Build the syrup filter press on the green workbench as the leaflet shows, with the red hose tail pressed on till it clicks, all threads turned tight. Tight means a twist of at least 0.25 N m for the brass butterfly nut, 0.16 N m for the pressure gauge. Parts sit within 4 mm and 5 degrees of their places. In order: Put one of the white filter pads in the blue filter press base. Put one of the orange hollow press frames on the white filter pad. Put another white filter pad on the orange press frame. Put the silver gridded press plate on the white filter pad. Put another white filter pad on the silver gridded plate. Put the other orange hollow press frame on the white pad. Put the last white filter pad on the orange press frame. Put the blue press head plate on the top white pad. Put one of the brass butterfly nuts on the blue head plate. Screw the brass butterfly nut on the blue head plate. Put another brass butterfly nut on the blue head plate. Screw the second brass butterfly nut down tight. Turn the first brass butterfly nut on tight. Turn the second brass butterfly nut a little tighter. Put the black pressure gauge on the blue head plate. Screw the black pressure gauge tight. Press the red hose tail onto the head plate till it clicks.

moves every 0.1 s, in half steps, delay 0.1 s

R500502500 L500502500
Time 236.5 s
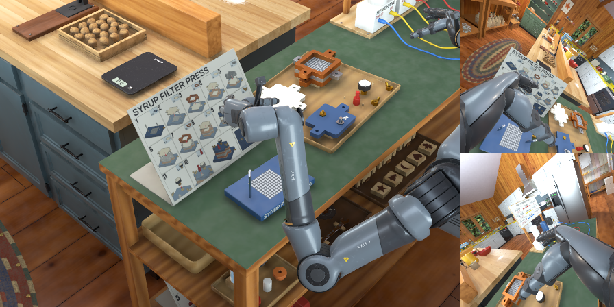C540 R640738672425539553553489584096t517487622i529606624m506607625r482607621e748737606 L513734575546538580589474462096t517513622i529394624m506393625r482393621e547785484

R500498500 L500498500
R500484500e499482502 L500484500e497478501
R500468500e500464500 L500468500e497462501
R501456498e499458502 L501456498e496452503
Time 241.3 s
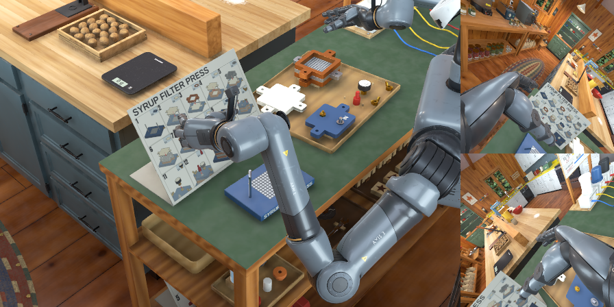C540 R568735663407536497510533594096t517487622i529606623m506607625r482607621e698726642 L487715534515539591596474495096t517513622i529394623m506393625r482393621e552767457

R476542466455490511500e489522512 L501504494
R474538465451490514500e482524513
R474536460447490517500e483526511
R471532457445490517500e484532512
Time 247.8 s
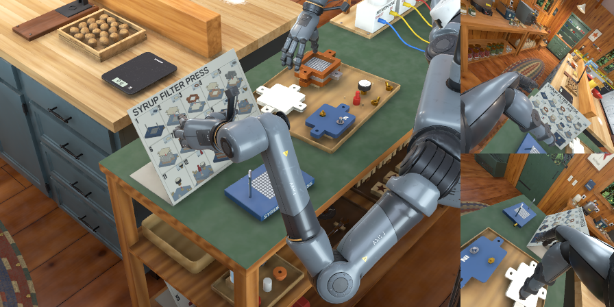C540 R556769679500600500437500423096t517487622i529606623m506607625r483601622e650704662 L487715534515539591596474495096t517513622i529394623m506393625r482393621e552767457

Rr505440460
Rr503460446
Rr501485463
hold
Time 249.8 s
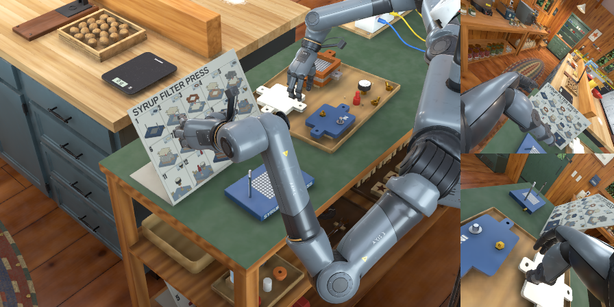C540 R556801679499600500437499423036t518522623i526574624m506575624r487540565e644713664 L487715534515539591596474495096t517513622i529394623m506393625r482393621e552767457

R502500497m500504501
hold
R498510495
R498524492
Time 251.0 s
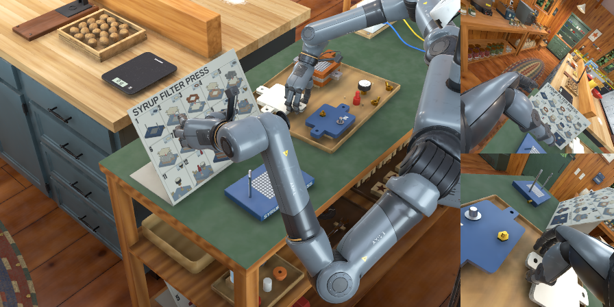C540 R554813678500600500437500422048t517514624i526579625m506579625r487540567e639720665 L487715534515539591596474495096t517513622i529394623m506393625r482393621e552767457

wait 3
R501498498
hold
hold
R500500496t500504500i500498500m500498500
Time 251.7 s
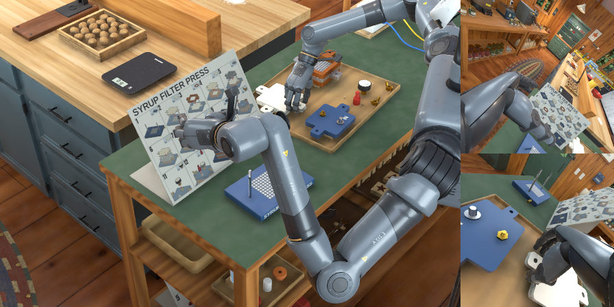C540 R554813679500600500437500422048t517514624i526579625m506579625r487540567e639720665 L487715534515539591596474495096t517513622i529394623m506393625r482393621e552767457

Rt500510500i499493500m500493500
Rt500514500i499488500m500488500
Rt500512500i499488500m500488500
Rt500512500i499488500m500488500
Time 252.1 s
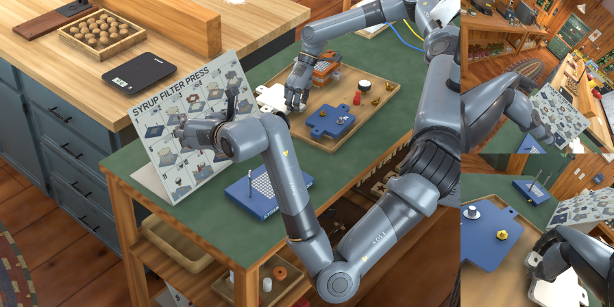C540 R553813679499600500437500422030t517523625i526570625m506570625r487540567e639720665 L487715534515539591596474495096t517513622i529394623m506393625r482393621e552767457

Rt501508498i500497499m500498499r500500499
R504500497t502519495i500494498m500495497r500500497
Rt503528490i499491496m500491495
Ri499488496m500489495r500500497
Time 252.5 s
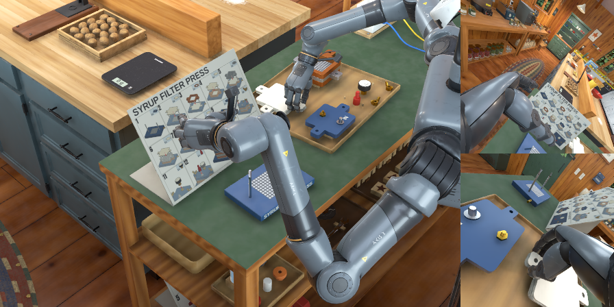C540 R554813679500600500437500422029t517525624i526571625m506570625r487540565e639720665 L487715534515539591596474495096t517513622i529394623m506393625r482393621e552767457

Rt503527491i499484496m500486495r500500497
R501498494r500500497
Rr500500497
R500498496i499485496r500500497
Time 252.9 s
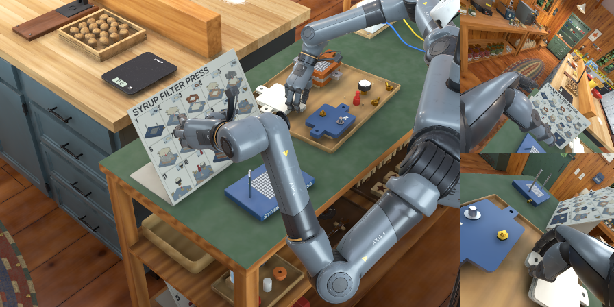C540 R554813679500600500437500422028t517525624i526570625m506570625r487540561e639720665 L487715534515539591596474495096t517513622i529394623m506393625r482393621e552767457

Rr500497498
Ri499487497
hold
hold
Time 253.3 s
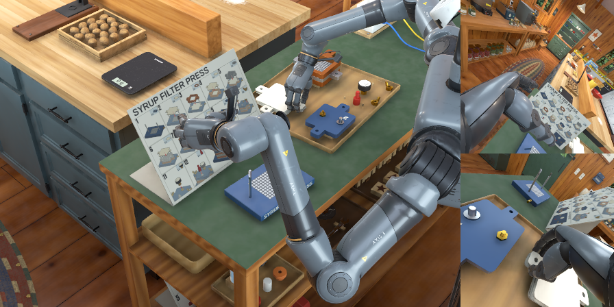C540 R554813679500600500437500422028t517525624i526570625m506570625r487538559e639720665 L487715534515539591596474495096t517513622i529394623m506393625r482393621e552767457

hold
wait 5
R504480497
R503458495
R495436484502506501500e499482497 L503502495
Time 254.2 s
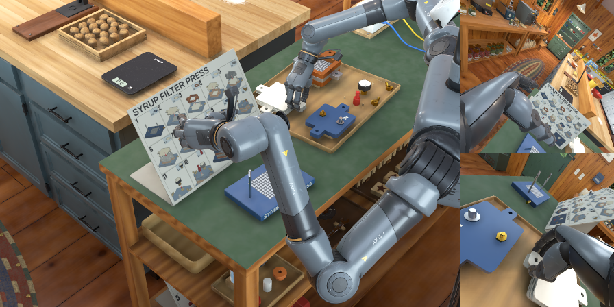C540 R554809679500600500437500422028t517525624i526570625m506570625r487537559e640718665 L487715534515539591596474495096t517513622i529394623m506393625r482393621e552767457

R487422470503512504500e506472497
R474424451504522509500
R466436433507530513500
R461448426507532513500 L501502494
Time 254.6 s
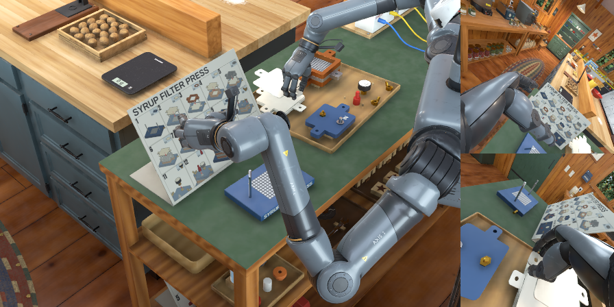C540 R548793669494600504426498433028t517526624i526570625m506570625r487537559e648708663 L487715534515539591596474495096t517513622i529394623m506393625r482393621e552767457

R460450423504534514500
R462458424502534513500
R464464425500534512500
R465470428499532511500 L502502497
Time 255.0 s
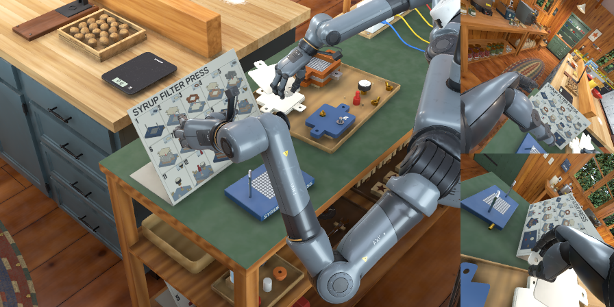C540 R539783654486599508412491454028t517526624i526570625m506570625r487537559e652705662 L487715534515539591596474495096t517513622i529394623m506393625r482393621e552767457

R466476429498530512500
R463478427496532511500
R459478425493534512500
R455478420491534511500
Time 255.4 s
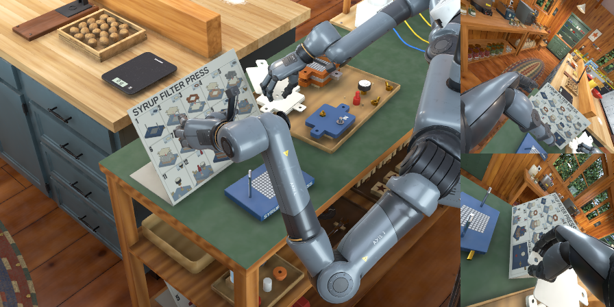C540 R529776637479597509404481481028t517526624i526570625m506570625r487537559e648709664 L487715534515539591596474495096t517513622i529394623m506393625r482393621e552767457

R456480418491534509500
R455484420490536506500
R455488420488536505500
R455492420487534502500
